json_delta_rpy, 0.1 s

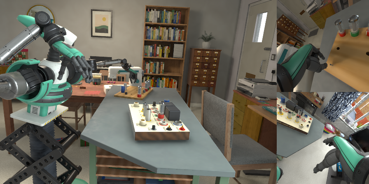R 343 -327 287, 1 0 -100, 100 0 1, 96, tips 15 -12 123, 21 106 124, 4 106 125, -13 107 122, -28 104 102. L 371 829 59, 2 0 -100, -77 -64 -2, 6, tips 15 -32 125, 15 -62 125, 6 -44 74, -10 -40 66, -21 -39 59. Base. Camera 684 -1038 433, -13 96 -24, 99 15 5

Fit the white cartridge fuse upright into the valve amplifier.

{"left": {"position": {"x": -0.4, "y": -4.3, "z": 4.5}, "rotation": {"roll": 0.0, "pitch": 0.0, "yaw": -2.0}}}
